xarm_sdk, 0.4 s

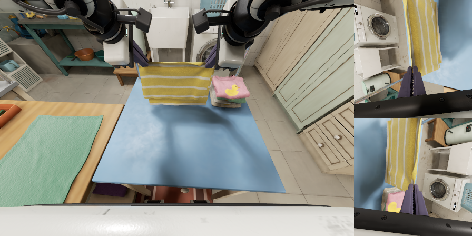R 544 -111 1023, 66 7 -75, 75 -7 66, 3. L 553 116 1023, 65 -13 -75, -75 0 -66, 3. Base. Head 0 52. Camera 145 0 1228, 61 0 -79, 0 -100 0
right.set_servo_cartesian([544.0, -111.4, 1022.9, 138.7, -5.5, 89.6])
right.set_gripper_position(17)
left.set_servo_cartesian([553.1, 116.0, 1023.1, -138.7, -5.7, -94.6])
left.set_gripper_position(20)
base.move(0.0, 0.0, 0.0)
head.move(0.1, 52.1)

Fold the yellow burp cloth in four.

right.set_servo_cartesian([512.8, -109.8, 1006.5, 141.1, -5.5, 89.4])
right.set_gripper_position(0)
left.set_servo_cartesian([523.1, 116.6, 1007.0, -140.9, -5.9, -94.4])
left.set_gripper_position(0)
